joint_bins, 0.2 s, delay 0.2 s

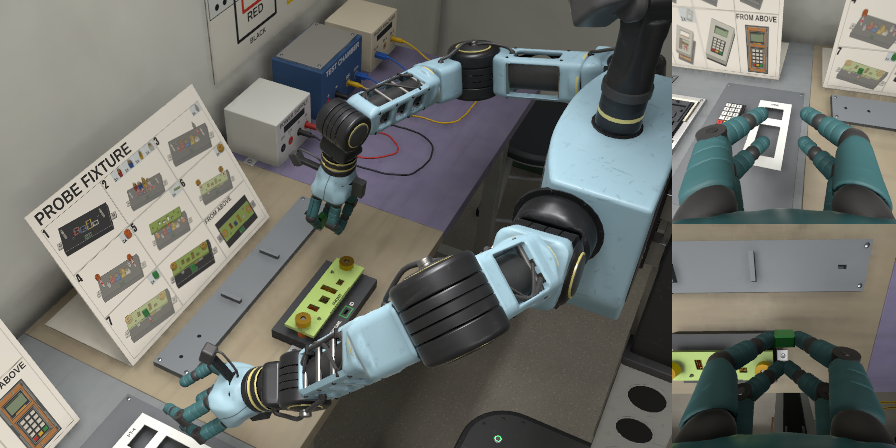R joints 78 5 -82 81 71 -93 163, 477 52 102, 11 0 -99, 1 -100 0, 13, tips 19 -14 129, 19 15 131, -19 5 130, -19 -5 130. L joints -4 123 -44 123 152 26 58, 459 493 113, 80 15 -58, 18 -98 0, 32, tips 19 24 131, 19 -24 131, -19 -24 131, -19 24 131. Torso joints 667. Base. Camera -65 999 1080, 36 -65 -67, -87 -49 0

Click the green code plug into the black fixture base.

101 103 146 124 96 107 135 0 128 128 128 128 128 128 128 128 128 128 128 128 128 128 128 128 128 128 128 74 128 128 128 128 128 128 128 128 128 128 128 128 128 128 128 128
